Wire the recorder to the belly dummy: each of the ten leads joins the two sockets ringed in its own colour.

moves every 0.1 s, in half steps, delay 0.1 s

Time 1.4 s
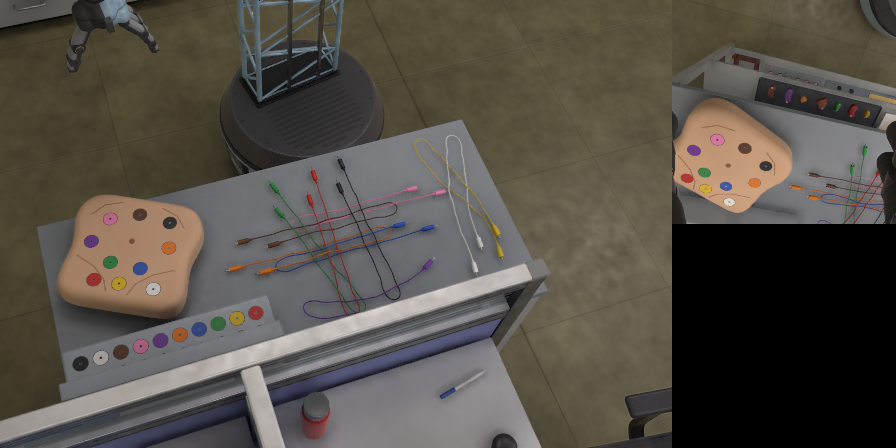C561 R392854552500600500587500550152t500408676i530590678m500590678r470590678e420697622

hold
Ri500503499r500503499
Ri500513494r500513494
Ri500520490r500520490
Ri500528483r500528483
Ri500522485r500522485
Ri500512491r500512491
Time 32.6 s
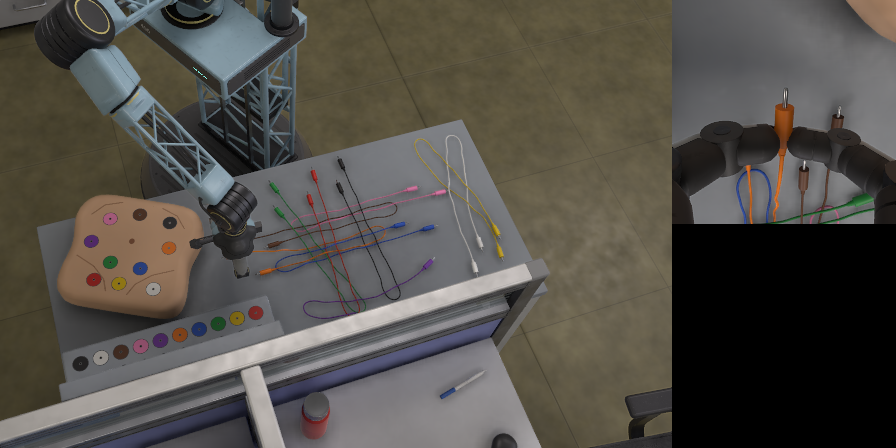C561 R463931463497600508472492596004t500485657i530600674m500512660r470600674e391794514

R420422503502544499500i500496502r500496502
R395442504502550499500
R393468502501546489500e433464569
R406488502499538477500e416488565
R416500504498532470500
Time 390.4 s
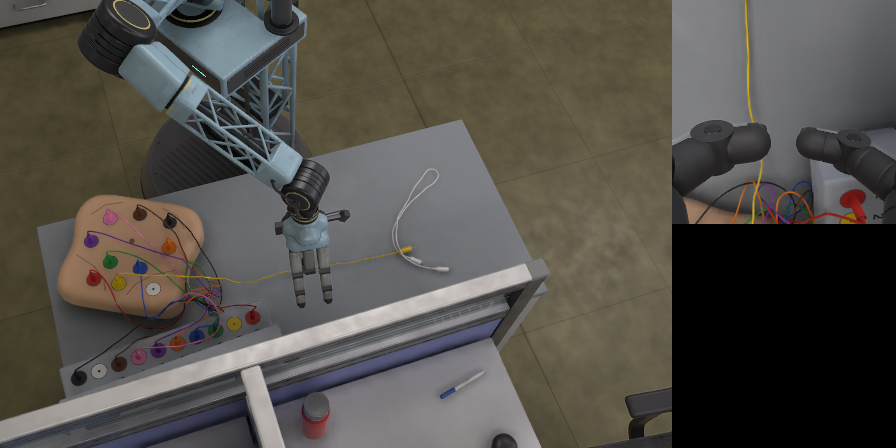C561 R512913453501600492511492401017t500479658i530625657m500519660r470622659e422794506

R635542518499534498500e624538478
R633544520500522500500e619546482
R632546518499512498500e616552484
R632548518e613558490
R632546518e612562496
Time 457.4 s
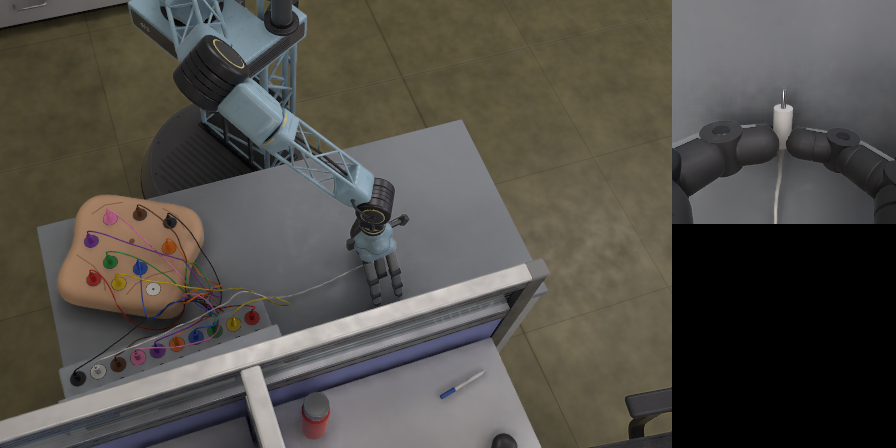C561 R546946465504600492545491411004t500484657i530599675m500512659r470600674e455808502

R432444485500470500500i500501499r500501499
R408448482500456500500
R394446478503448500500e380476505
R384442476501444502500e370482509
R381442476501440502500
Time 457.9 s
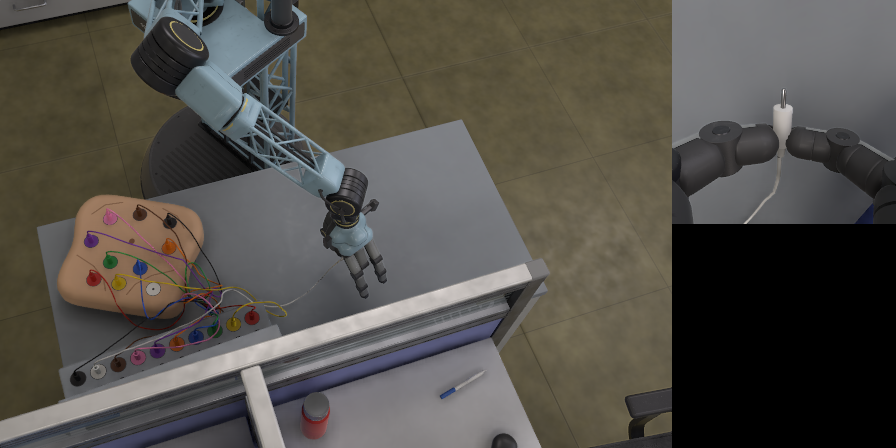C561 R525929461507600494572491432004t500484657i530599674m500511660r470600674e427798504

R381442476501438502500
R381442476501438502500
R380444474500440500500e380502527
R380444474500442500500e384506531
R377450471496444501500e391504536
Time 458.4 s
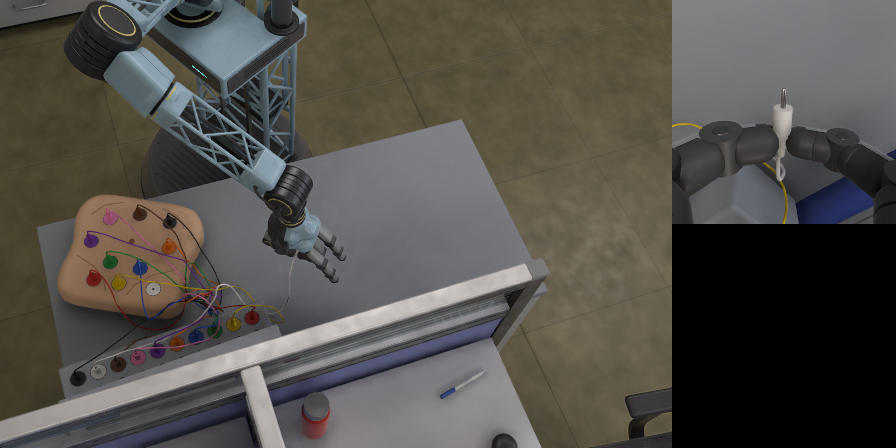C561 R495914454509600497597491479004t500484657i530599674m500511660r470600674e396796510

R376458470489446502500e396496545
R373468467480450499500e392494556
R374476464475456495500e393490566
R378486463469464492500e397490573
R382494462467472489500
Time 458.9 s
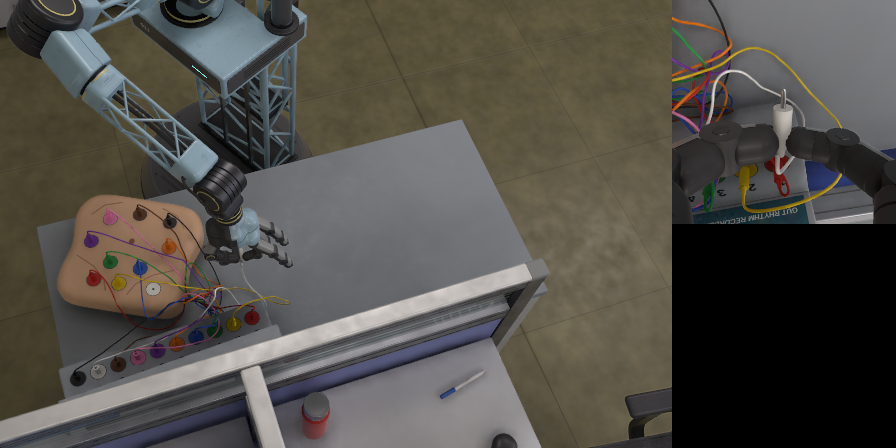C561 R463905445514598487596489524004t500484657i530599674m500511660r470600674e368795525

R381504460463480485500
R377512455460486481500e385536581
R376516454460494481500e389548580
R380518456462500480500e399556576
R399528463463502482500e420554564
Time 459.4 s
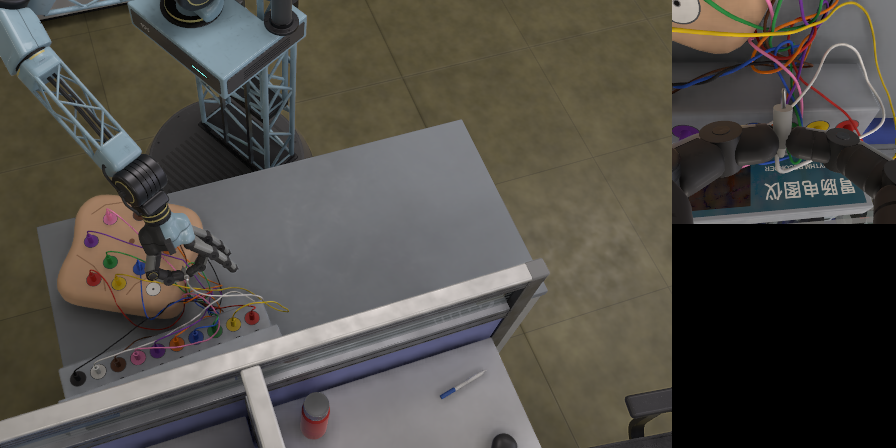C561 R433907433531586459590487541004t500484657i530599674m500511660r470600674e341804544

R424542473466502482500e440554547
R464552486471502485500e460548527
R493556498480502489500e468558512
R510554505486502493500
R507546505492502497500
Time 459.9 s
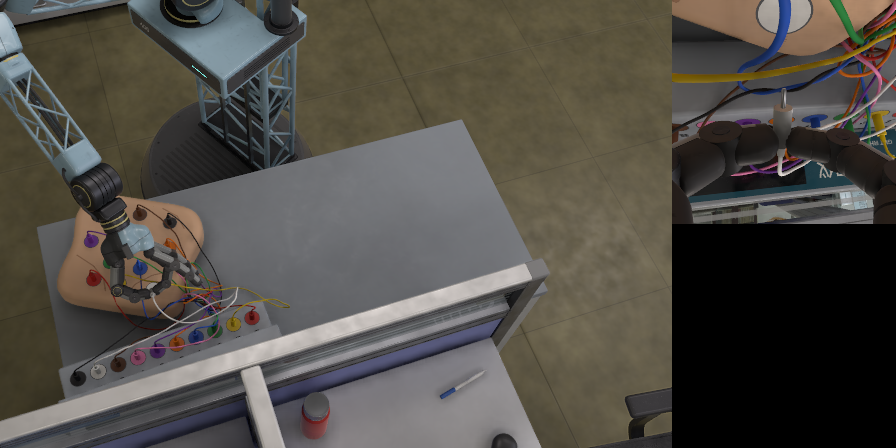C561 R421918428540570440589486544004t500484657i530599674m500511660r470600674e329819550

R501534504
R501516504499500498500
hold
hold
hold
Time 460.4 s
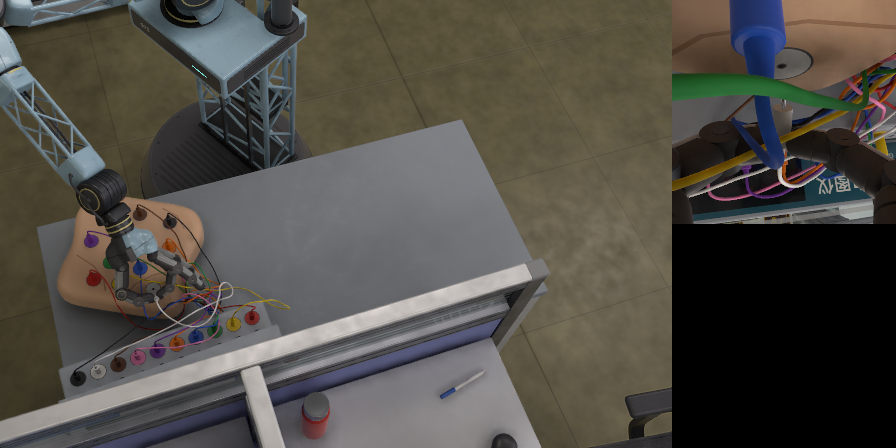C561 R421923429541567438589486544004t500484657i530599674m500511660r470600674e326826551

hold
hold
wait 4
R498504504
R495508510
R492508515
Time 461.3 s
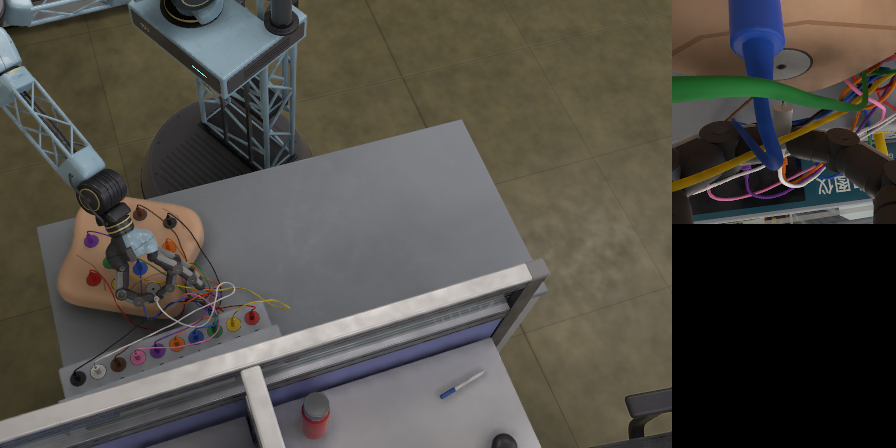C561 R421924429541568438589486543004t500484657i530599674m500511660r470600674e326826551

R492506515t500507497i500502499m500488493r500501499
R493506514t500504499i500504498m500492496r500503498
R497508508t500503500i500508496m500495498r500507496
R497506505t500503499i500510494r500510495
Ri500509494r500509494
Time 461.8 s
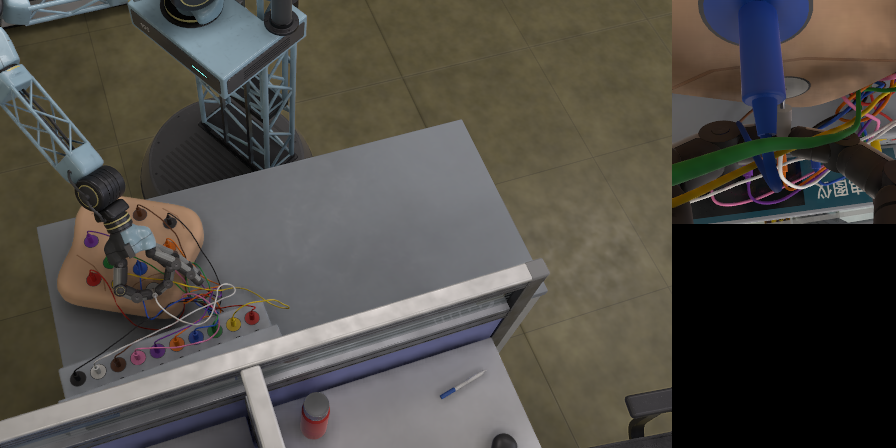C561 R420926432541567438589486543005t500483658i530603672m500512660r470603672e324829554

Ri500507495r500507496
Ri500505497r500504497
Rr500503498
R500500506r500502498
R498498510498500501500r500500499
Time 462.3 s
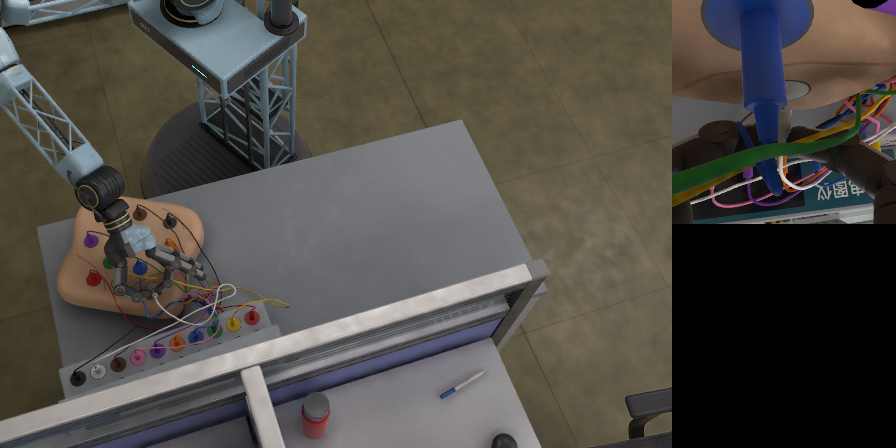C561 R420926432541568439589486544005t500483658i530614665m500512661r470614666e324829554

R496496514501500504500r500499500
R494494518504500505500i500499501r500499501
R494494521509498508500m500494497r500499501
R493494522512498511500t500505498i500497502r500498502
R496494520515498511500m500493496r500496503
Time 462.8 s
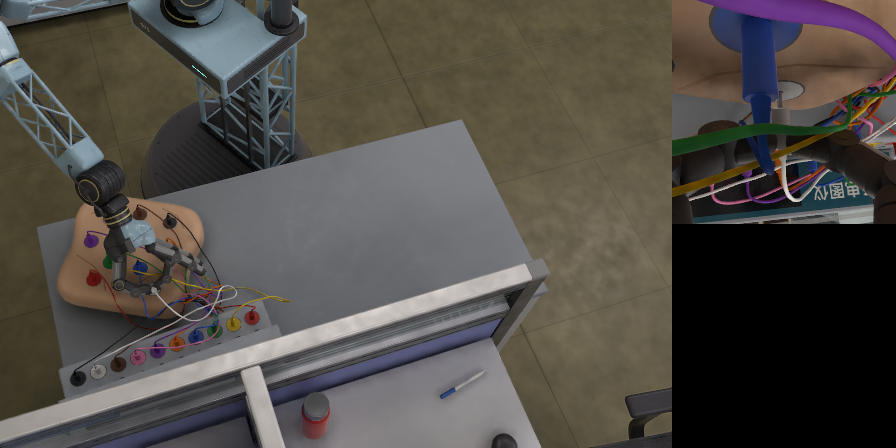C561 R418924436538571441589489544005t500483658i530614666m500511660r470614666e327818554

R497498515516500510500t500506497i500497502m500492496r500494504
R497498508511500506500i500495503m500491495
Rt500507496i500494504m500490495r500495503
Ri500494504m500490494r500494503
Rt500508496i500494504m500489494r500494504
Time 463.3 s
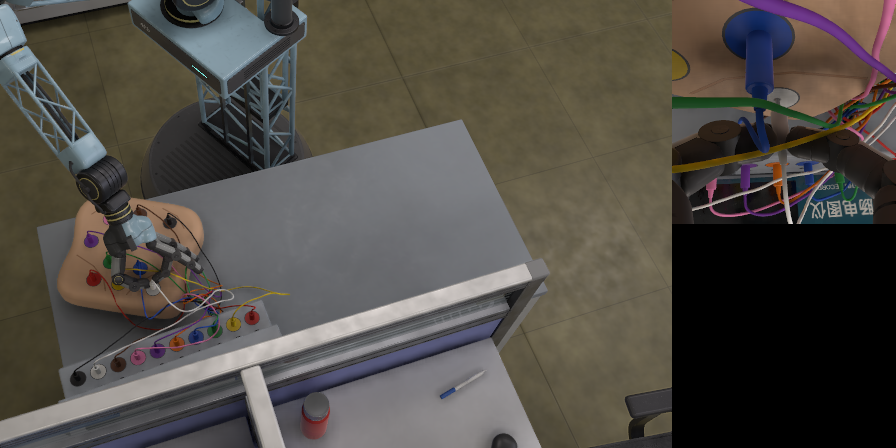C561 R417924439534578447590491544005t500483659i530607670m500511660r470607670e333807551

Ri500495503r500493504
Rr500493503
Ri500498501r500496502
Ri500498501m500488493r500496501
hold
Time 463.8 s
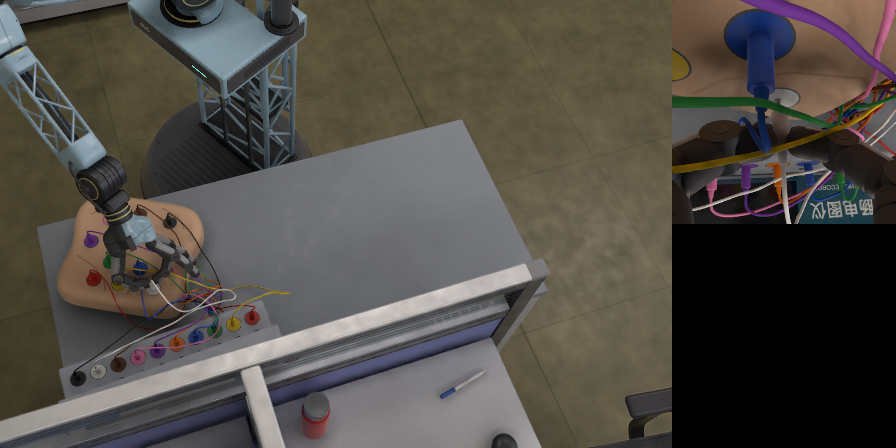C561 R417924439534578448590491544005t500483659i530602674m500511661r470598675e334807551

hold
Ri500498501r500499501
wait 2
R500502503
R500504503501500502500
R498506504505500503500
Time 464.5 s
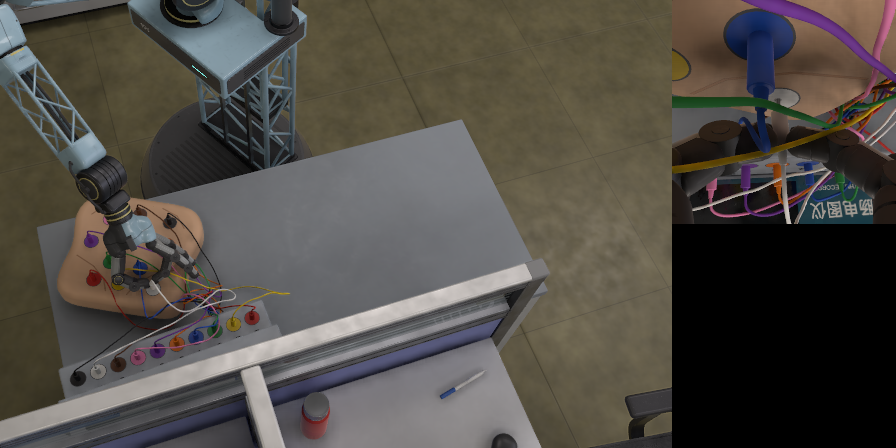C561 R417924439534578448590491544005t500483659i530599675m500511661r470595676e334807551

R498508504507500505500
R498510504
R498510501
hold
hold
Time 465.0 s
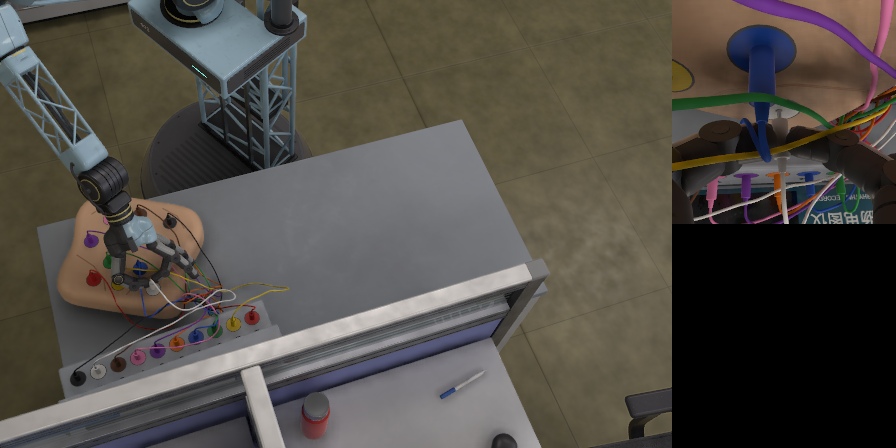C561 R417926440532581450590492543005t500483659i530599675m500511661r470595676e335805550

hold
hold
hold
hold
hold
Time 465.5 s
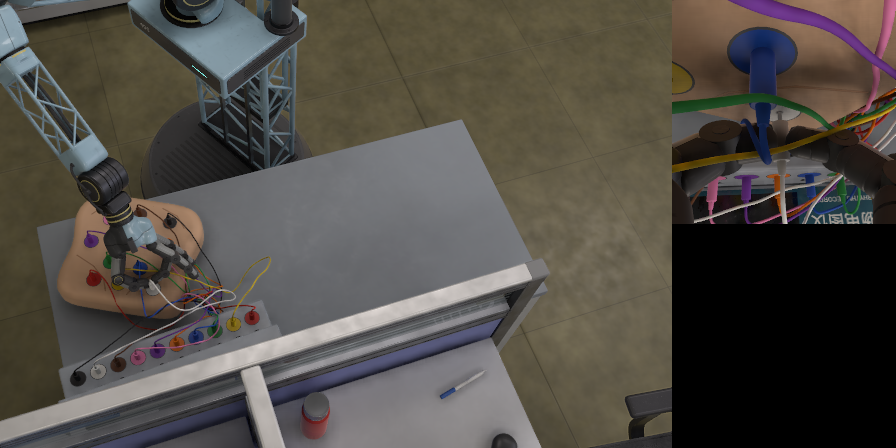C561 R417926440532581450590492543005t500483659i530599675m500511661r470595676e335806549

hold
Rm500489494r500501499
Rt500504497i500508495m500494496r500510495
Rt500499498i500515490m500502498r500517491
Rt500496499i500516490m500507499r500522487
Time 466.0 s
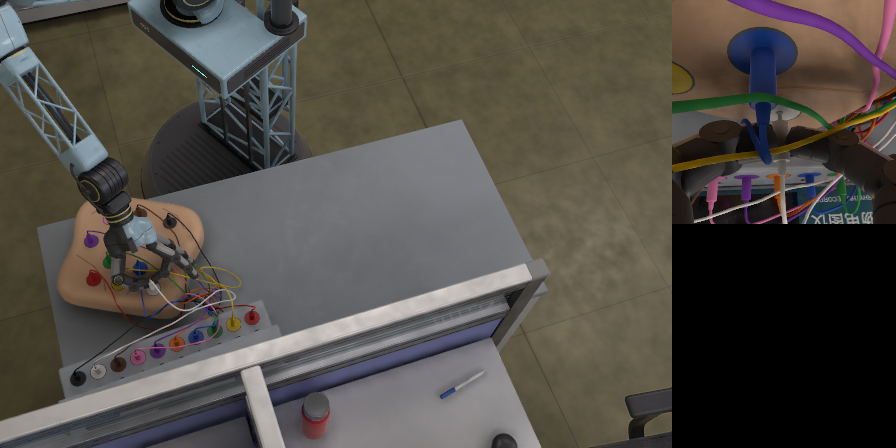C561 R417926440532581450590492543005t500483659i530603673m500511660r470600674e335806549

Ri500516489m500508500r500518488
Rt500495500i500513490m500506501r500512491
Rr500507494
Rt500497500r500505496
hold
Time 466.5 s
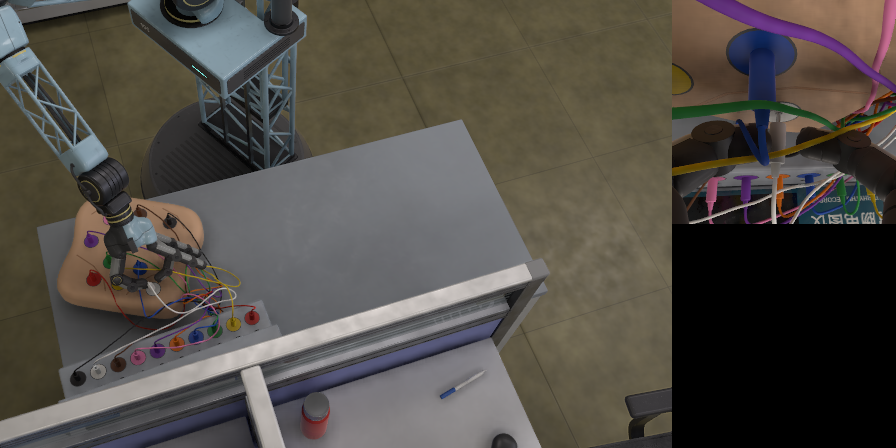C561 R417926440532581450590492543017t500479657i530624658m500519660r470622659e335806549

Rt500499501
Rr500502498
Rt500500501
hold
Rt500501500
Rt500501500
Rt500501500
R499500493t500501500
R501498486
R504498480
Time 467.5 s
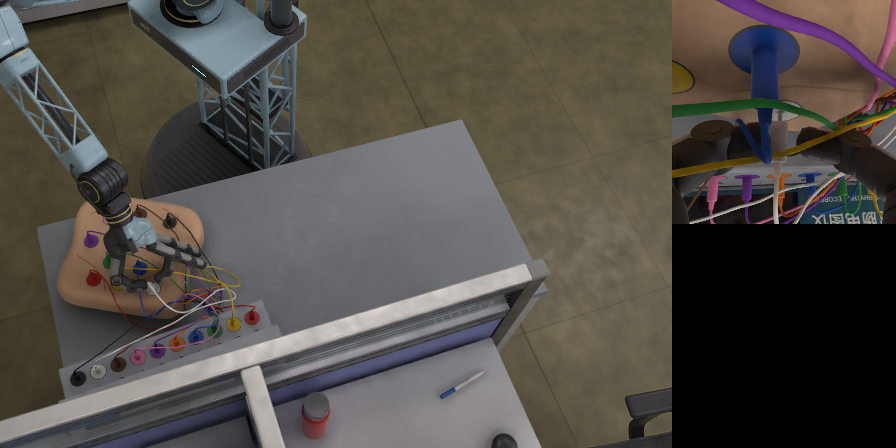C561 R417926439532581450590492543017t500479658i530625657m500519660r470623659e335806549

R507498483
hold
hold
hold
Rt500502500m500498500r500502498
Rt500505500m500495500
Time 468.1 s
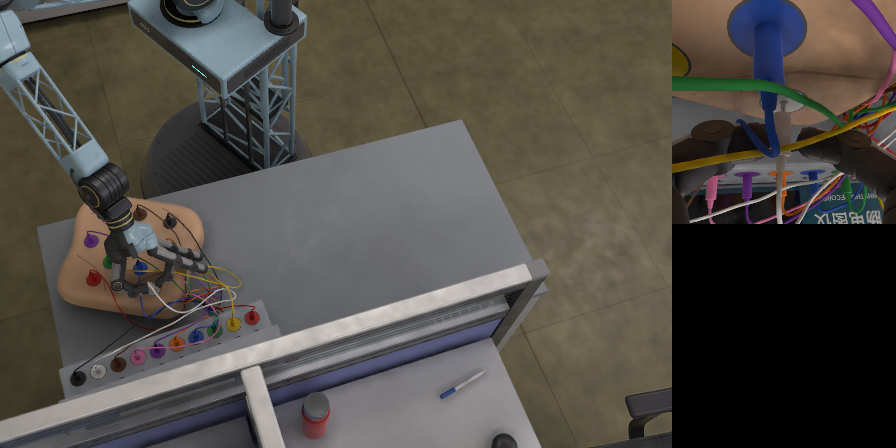C561 R418926436532581450590491543016t500479658i530625657m500519660r470623659e337806547

hold
Rt500504500m500495500
Rt500500499m500498499
Rt500507495i500497502m500486492r500500499
Rt500514491i500494505m500476485r500496503
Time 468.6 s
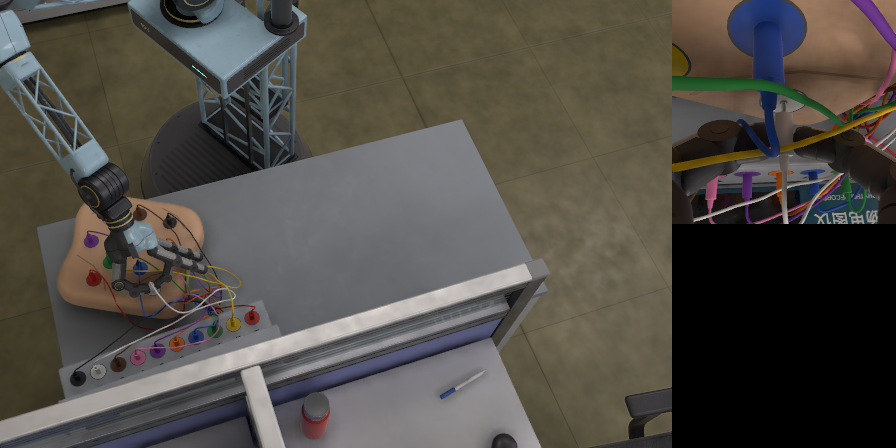C561 R418926436532581450590491543009t500482658i530625657m500515660r470622659e337806547

Rt500518489i500492506m500472481r500493505
Ri500492506r500494505
R501500504i500492506r500496503
R502502509i500492505r500498501
R502506509t500517490i500492505
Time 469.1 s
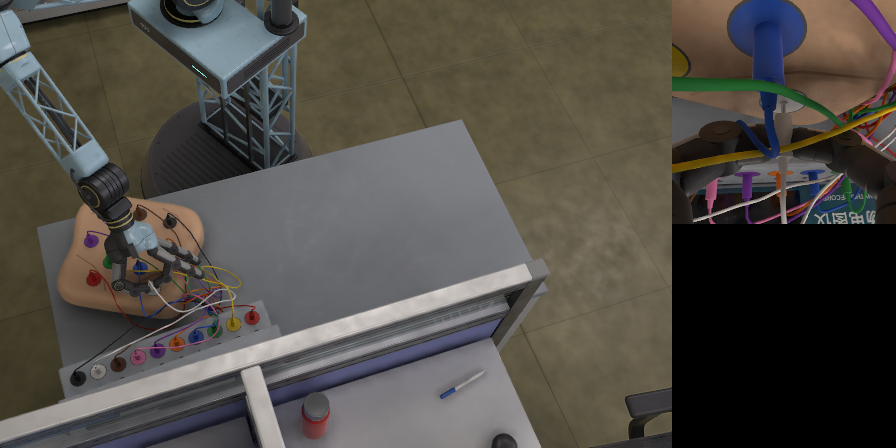C561 R418926436532581450590491543006t500484657i530614665m500513659r470610669e337806547

R502510506i500492505
Ri500492505r500502499
Ri500492505
Rt500518489i500491504m500473482
hold
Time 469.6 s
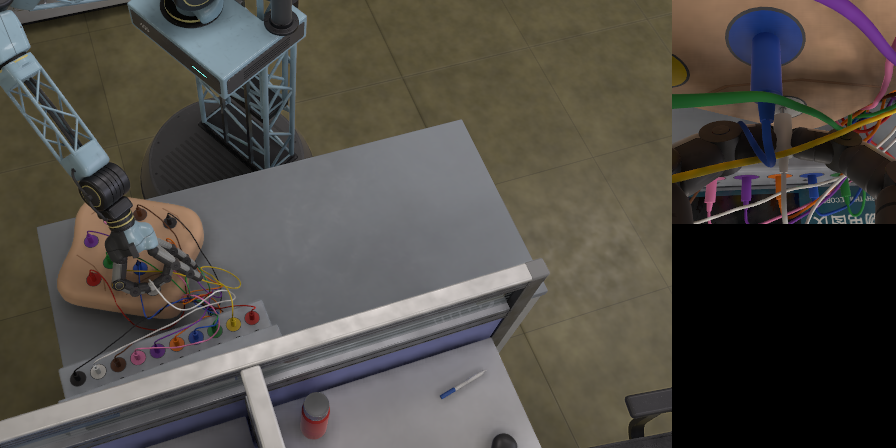C561 R418927437532580450590492543006t500484657i530602673m500513659r470606672e337807547

Ri500494503
hold
hold
hold
R501508504
R504514505
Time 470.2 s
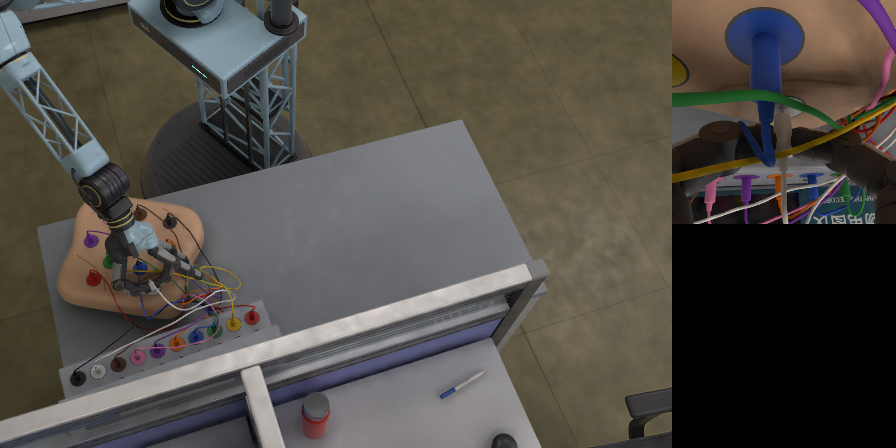C561 R418927437532580450590492543006t500484657i530597675m500513659r470607671e336807547

R504518505
R504522505
R502524506
R504524505
hold
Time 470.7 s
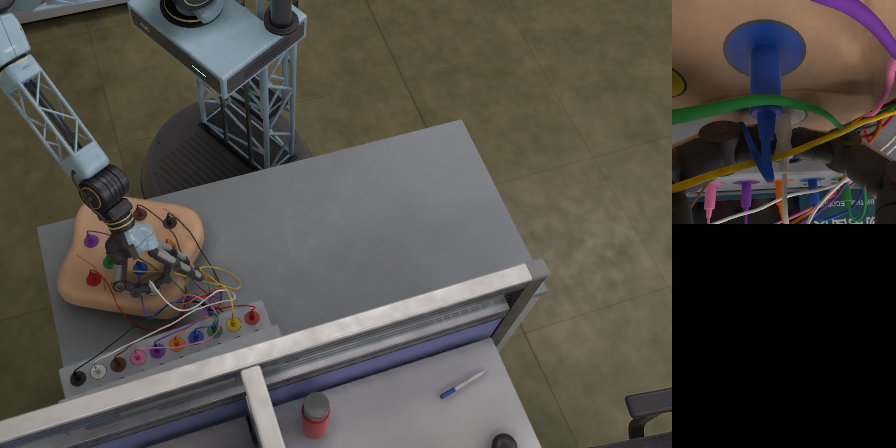C561 R418928437532580450590491543006t500484657i530598675m500513659r470607671e337808546

R502522506
hold
hold
R502516506
R502510506t500518490
R504506505t500513493i500504498m500480488r500505496
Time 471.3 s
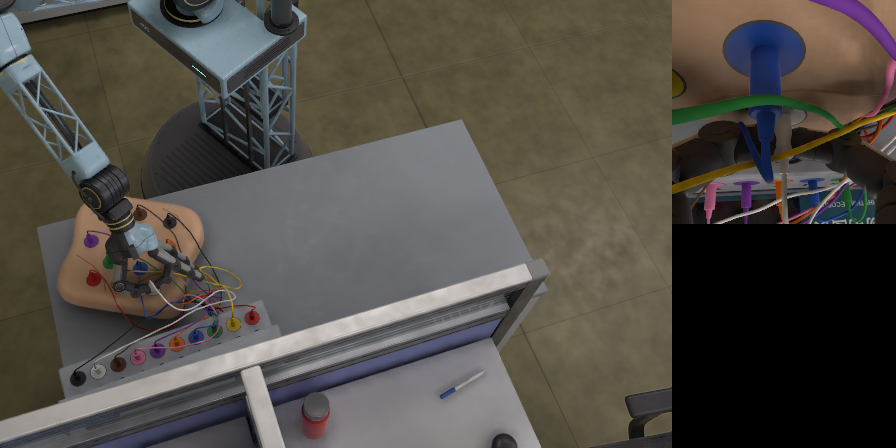C561 R418928437532581450590491543006t500484657i530598675m500512659r470607671e337807546

R504500505t500504498i500516490m500494497
R504500505500498500500t500497501i500520487m500505501r500513490
Rt500496501i500519487m500507501r500514489
Rt500496501i500514490m500507501r500513490
Rm500504500r500507494
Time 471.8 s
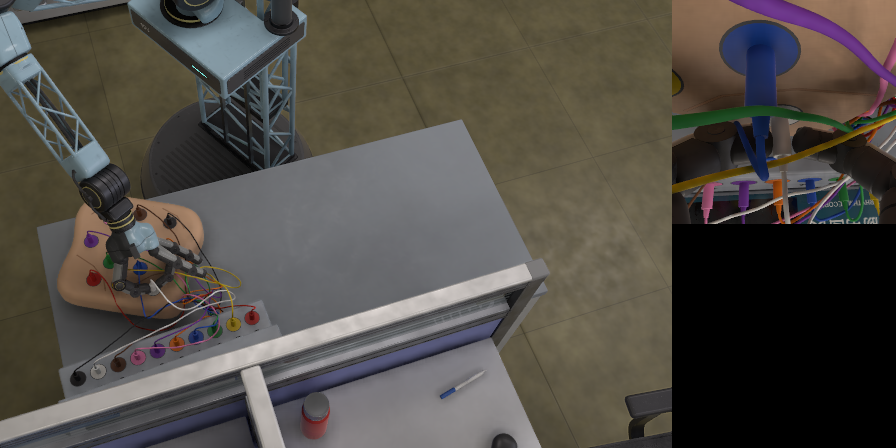C561 R418928437532581451589491544015t500480658i530622660m500518660r470615665e337807547

Rt500498500m500501500r500506495
Rm500499500
hold
Ri500502498r500505496
R497500500r500505496
Rt500500501r500505496
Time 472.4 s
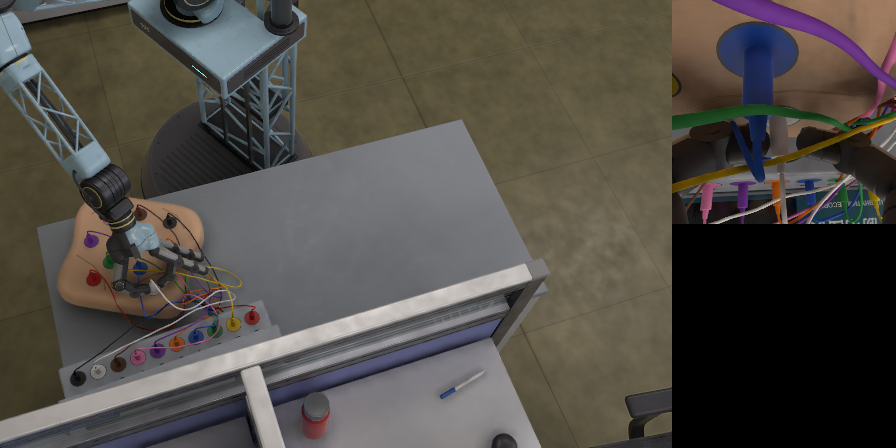C561 R418928437532581451589491544017t500478658i530623659m500519660r470621661e337807546

Rr500504496
hold
Rt500501500r500503497
Rr500505496
R498494501
R497484508t500501500r500503497
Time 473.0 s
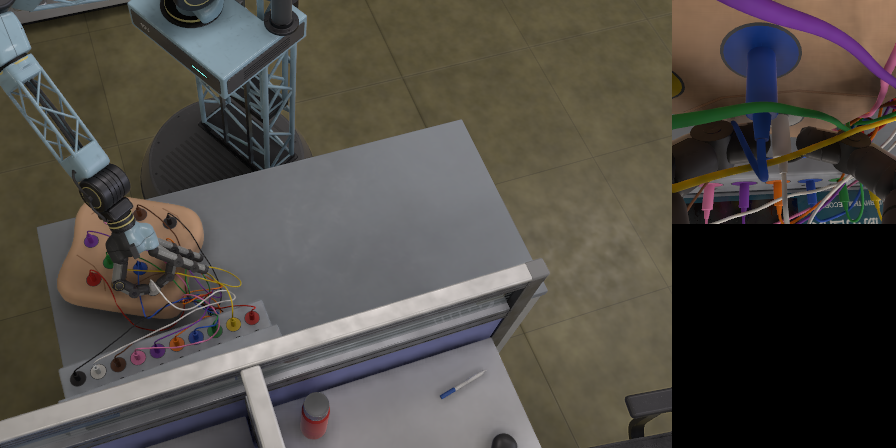C561 R418928437532581451589491544017t500479658i530623659m500519660r470622659e337807547

R493464514498498501500
R493442517497492500500e492470536
R496428514496486501500e481478548
R495420512496484501500e471496552
R497430508496484501500e468508546
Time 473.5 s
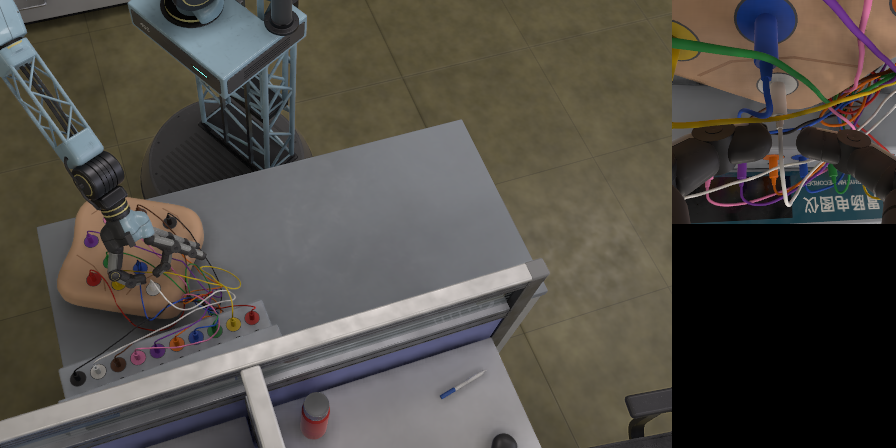C561 R417916440535580451587493550016t500479658i530623659m500519660r470625656e334800556

R498446504496488501500e473512533
R498472501497492500500e484512519
R500488500e491506511
Re497504503
hold
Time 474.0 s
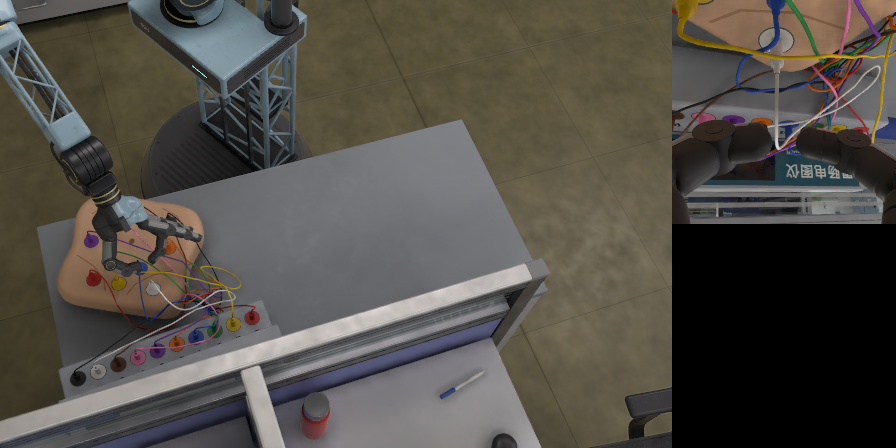C561 R416906441538579452583495556016t500479658i530623659m500519660r470625656e330802561

hold
hold
R512500495500496500500
R527498485500490500500
R547496472500480500500
R567494461502470499500e493586446
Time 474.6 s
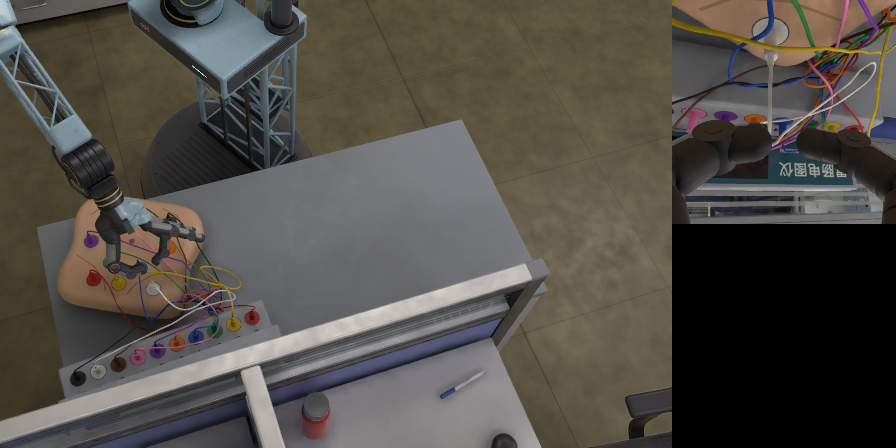C561 R420906440540579453580495560016t500479658i530623659m500519660r470625656e330804559

R586492450502462499500e503606424
R601492442500456497500
R608492438500452497500
R607492440502452499500
R595492445502458499500
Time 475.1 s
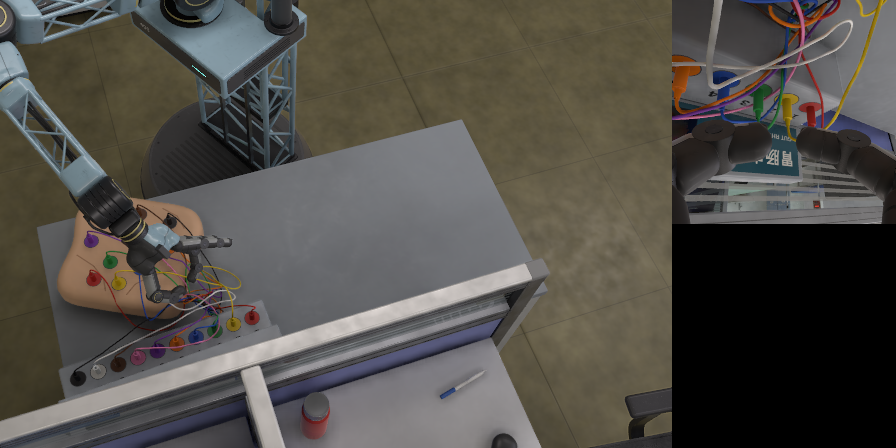C561 R446904425556579475549492587016t500479658i530623659m500519660r470625656e338832533

R584496454502464499500e568556417
R570510461502470499500e566556427
R559526467500476500500
R541542478499486498500
R522550489
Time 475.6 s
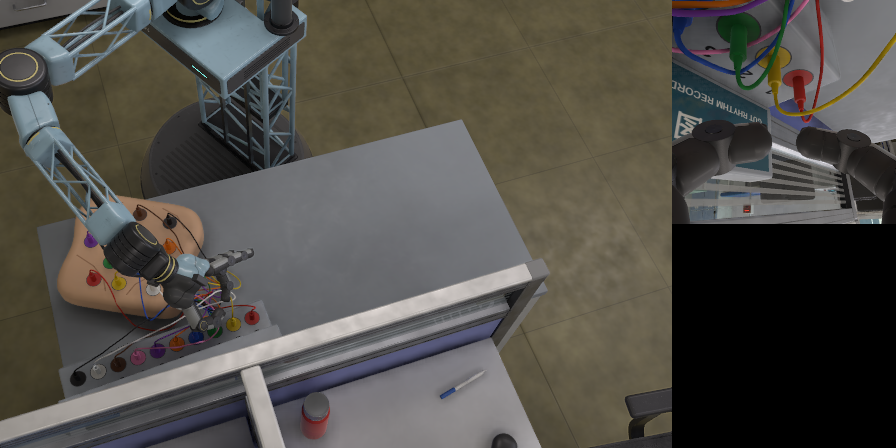C561 R463907417561579491526491596016t500479658i530623659m500519660r470625656e352843518

R507546496
R504536499498502501500
R503520500
hold
R497500500
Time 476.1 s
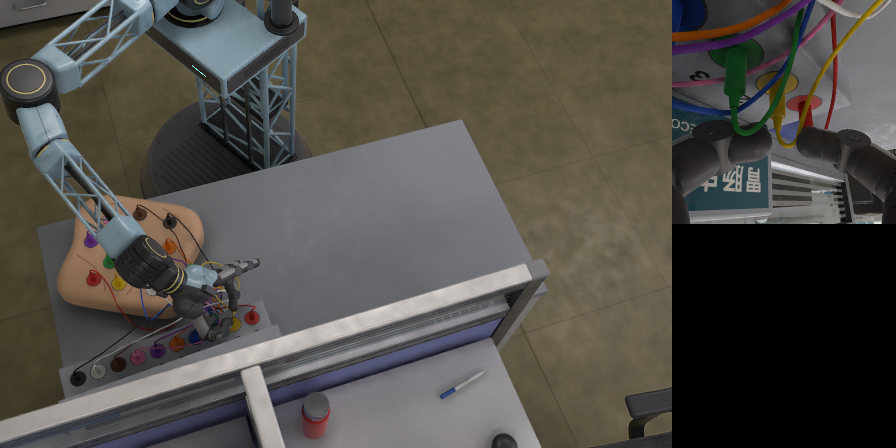C561 R465916416561578491526491596016t500479658i530623659m500519660r470625656e355849515

hold
hold
R502500499
Rt500502500i500502498m500498500
R502502499t500505500m500495500
R502504499m500495500
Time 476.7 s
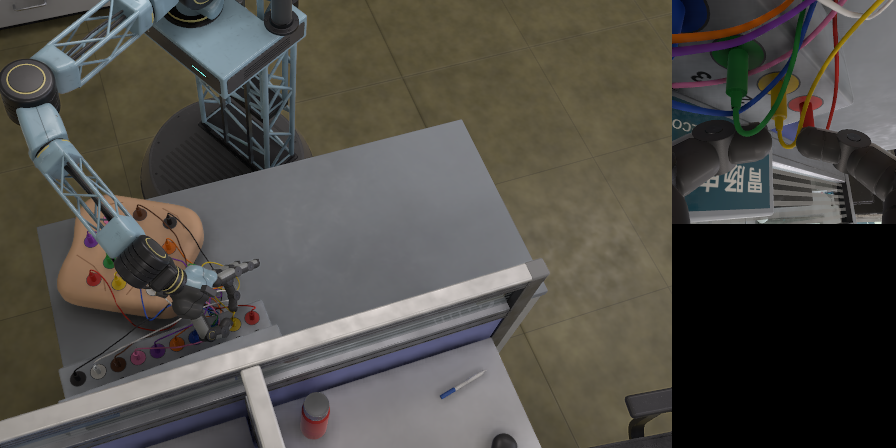C561 R465916416561578491526491596015t500480658i530623659m500518660r470625656e355849515

R500506500t500504500m500494500
R500506500t500504499m500494499
R500510500t500504500m500494499
R500516500t500504500m500494499
R500522500t500499500m500494500
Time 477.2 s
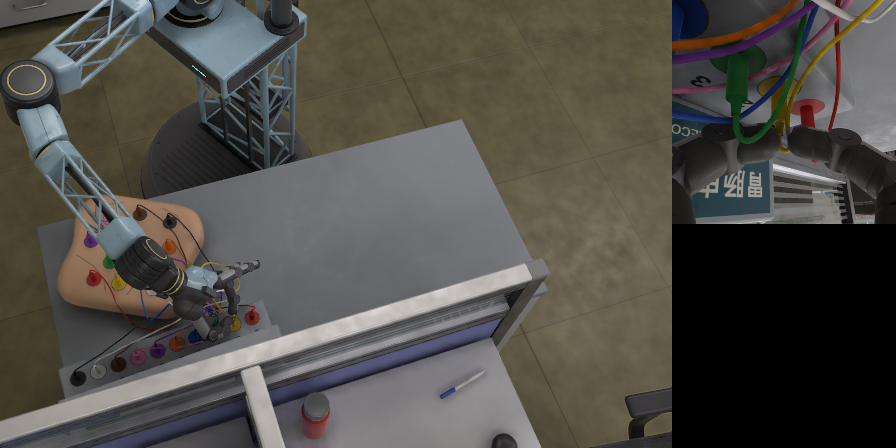C561 R465917415561578490526492596003t500486658i530622659m500512661r470625656e355850515

R500524500t500502498i500502498m500494497r500499501e498520501
R501530502t500509495i500499501m500483489r500494505
R501532502t500515492i500496504m500474481r500493506
R501532502t500517491i500492506m500470479r500493506
Ri500491507r500492506
